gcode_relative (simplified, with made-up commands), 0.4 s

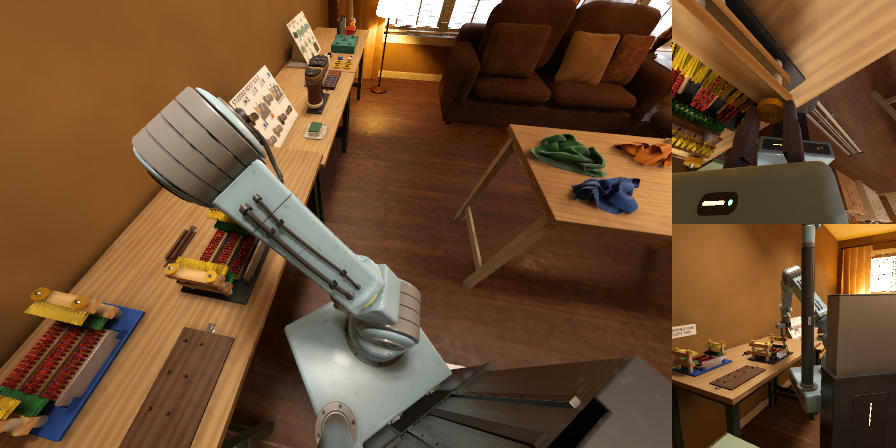R 526 167 940, 0 1 -100, 38 -93 -1, 27. Camera 4 150 1463, 52 -28 -81, -47 -88 0

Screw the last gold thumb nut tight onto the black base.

G91 G1 X-1.8 Y-0.3 Z-0.1 A0.0 B0.0 C-5.4 S0.0
